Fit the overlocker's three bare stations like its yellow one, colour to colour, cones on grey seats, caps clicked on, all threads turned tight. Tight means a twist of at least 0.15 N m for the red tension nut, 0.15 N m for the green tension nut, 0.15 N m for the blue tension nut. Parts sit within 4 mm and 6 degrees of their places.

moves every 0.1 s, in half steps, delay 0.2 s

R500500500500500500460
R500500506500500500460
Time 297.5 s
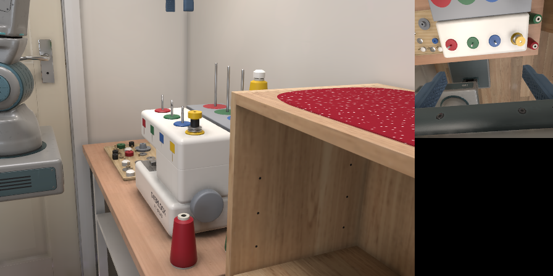C516 R484494496500600500540500408110e397443503

R497502516498500500460
R494524536498502504460
R490556556495506510500
R487584573495508516500
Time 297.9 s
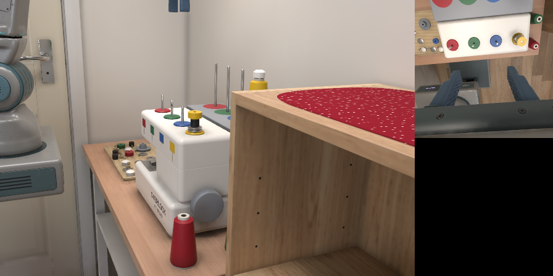C516 R483495499499600499539500408037e396443504

R485596581493508518500
R483602585493508518500
R485604585495510518500
R484604587495510518500
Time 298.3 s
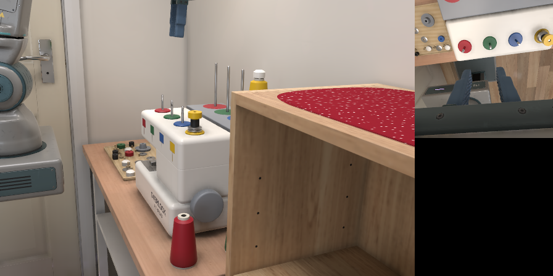C516 R480513514488599495534499406035e401444507

R484602587495510518500
R482602587495508520500
R482602587497510520500
R484602587497510518500
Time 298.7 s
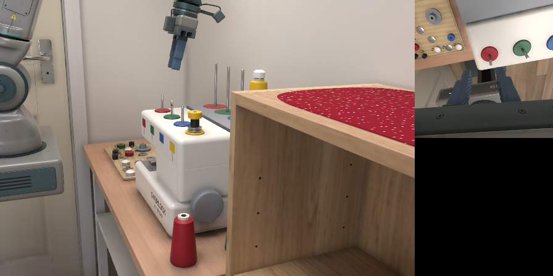C516 R477531529476597492528499404035e408447512

R485600585497510518500
R485600585497508518500
R482602587497508518500
R483604585497510518500
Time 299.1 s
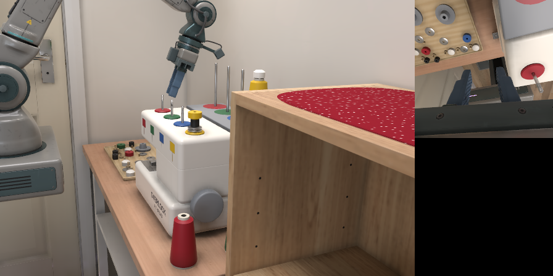C516 R474552546463593491522500402035e422454521

R485606581497510518500
R488610569499508516500
R490612558499506512500
R491604542
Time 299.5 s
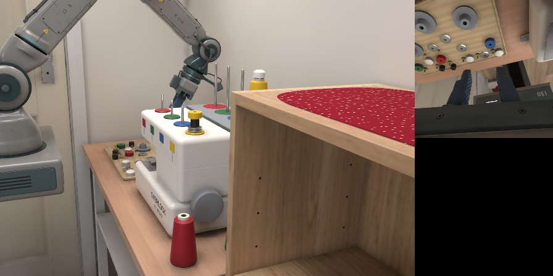C516 R470573563451587491516499401035e436466533

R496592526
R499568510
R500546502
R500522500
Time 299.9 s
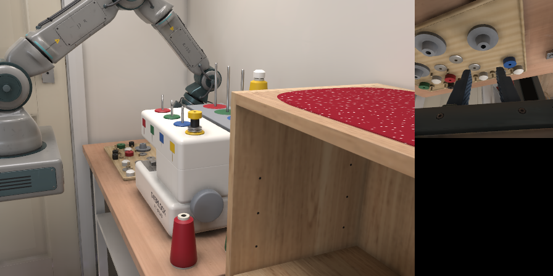C516 R469594570447585492514500401035e447482542

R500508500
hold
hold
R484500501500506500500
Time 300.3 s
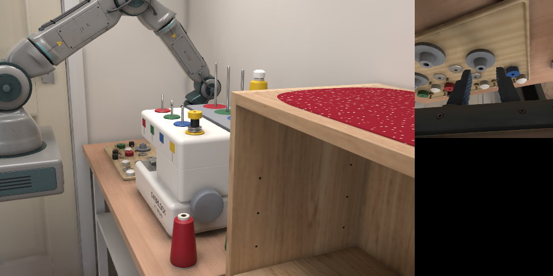C516 R469597571448585493514500401035e448484542

R470500502500514500500
R464500502500516500500
R470498502500514500500
R482500501
R492498501
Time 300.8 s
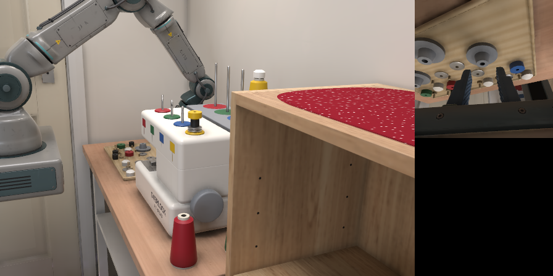C516 R464597571447585496507500400035e446481542

hold
R500500500
hold
R500506500
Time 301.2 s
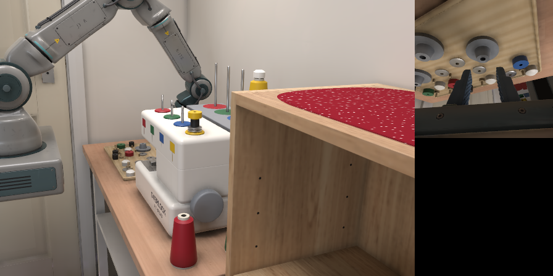C516 R462597571447585498504500400035e445480541

R500514500
R500526500
R500538500
R500540500
R500534500
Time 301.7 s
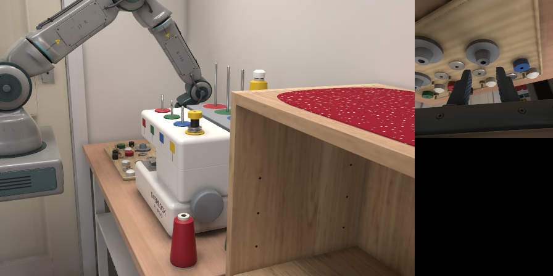C516 R462600571447585498504500400035e447483542

R500520500
hold
hold
hold
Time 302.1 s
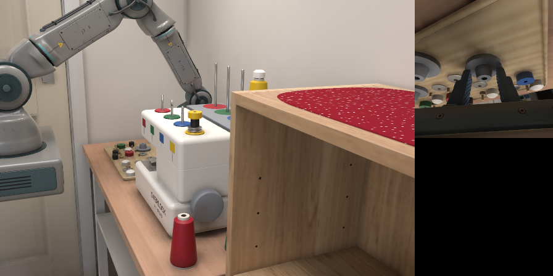C516 R462606571447585498504500400035e449486543

R500500498500500500465
hold
hold
R500500500
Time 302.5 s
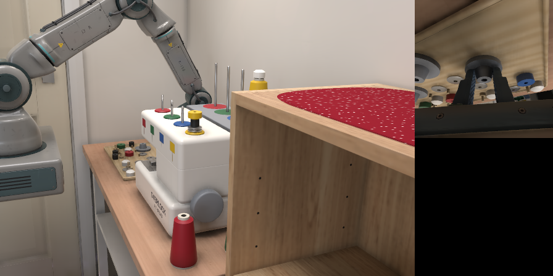C516 R462606571447585498504500400023e449486543

R500492500
R500476500
R502450498
R504424494
R511402491500516500500
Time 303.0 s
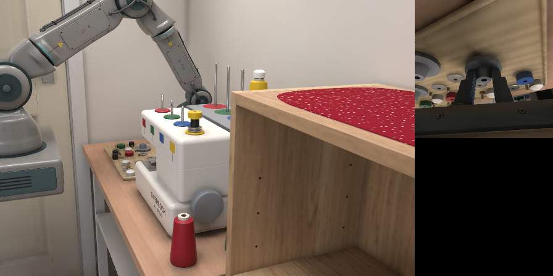C516 R462605571447585498504500400023e448485543

R519394487500542502500
R527392482502568502500
R531394480502584502500
R533394480500590500500
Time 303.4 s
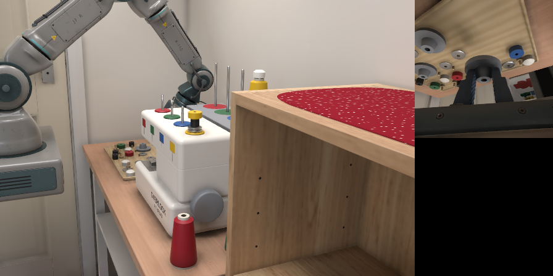C516 R464587570448585504492500400023e442474537

R537396478500592500500
R540398476500592500500
R544398475502592500500
R544398473502590500500
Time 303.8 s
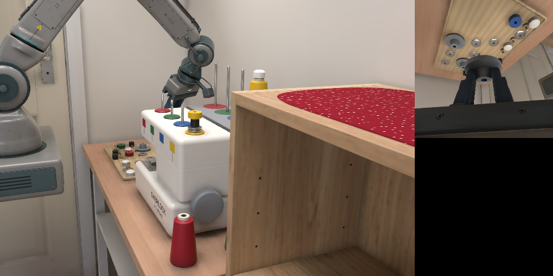C516 R472564565462585536431500428023e427457522

R548400469500590500500
R550400463500592500500
R553402459500592500500
R555406453500592500500
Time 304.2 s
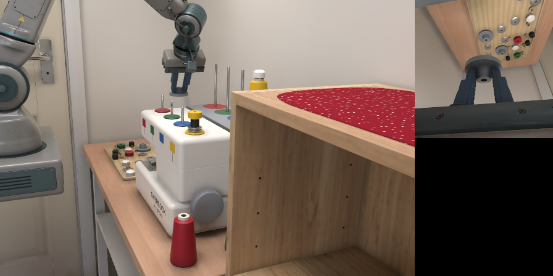C516 R480546560486585551403500475023e415449516

R559410450500592500500
R564416442500592500500
R566422436500592498500
R564442436500578498500
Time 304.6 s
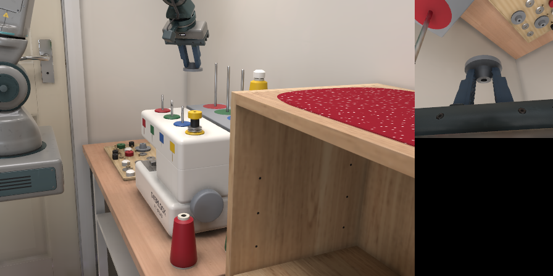C516 R491527551519585549407499537023e399444510

R556472445500554498500
R541502460500530500500
R519518481
R504518494500504500500
